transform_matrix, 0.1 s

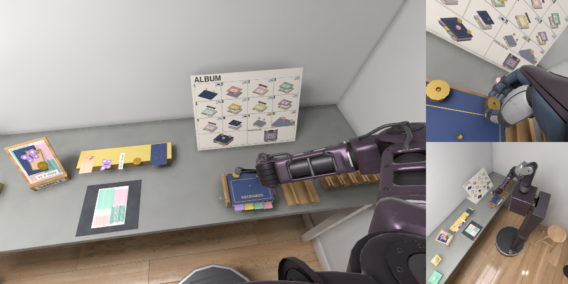R 416 -256 930, 0 1 -100, 86 -51 -1, 18, tips 12 23 104, 20 53 106, 5 55 106, -8 34 48, -18 34 43. Base. Camera 123 -20 1575, 57 -14 -81, -24 -97 0
matrix: 0.506 0.863 -0.003 0.416 0.862 -0.506 0.008 -0.256 0.006 -0.007 -1.000 0.930; gripper: 0.018; thumb: 0.012 0.023 0.104; index: 0.020 0.053 0.106; middle: 0.005 0.055 0.106; ring: -0.008 0.034 0.048; little: -0.018 0.034 0.043
base: 0.000 0.000 0.000

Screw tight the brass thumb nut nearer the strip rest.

matrix: 0.518 0.855 0.003 0.417 0.855 -0.518 0.000 -0.257 0.002 0.002 -1.000 0.930; gripper: 0.022; thumb: 0.012 0.020 0.104; index: 0.020 0.056 0.106; middle: 0.005 0.057 0.105; little: -0.018 0.034 0.044
